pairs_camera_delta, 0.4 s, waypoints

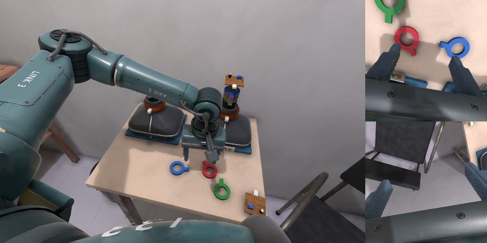R 435 -45 141, 0 72 69, -92 -27 28, 110. L 54 112 520, -1 72 70, -99 -9 9, 74. Base. Head 23 44. Camera 538, 0 -72 -69

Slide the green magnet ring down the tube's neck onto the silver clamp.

R: position x=+0 y=-1 z=-1 | L: position x=+70 y=+82 z=-11 rotation rx=-0.5 ry=+0.5 rz=+0.3
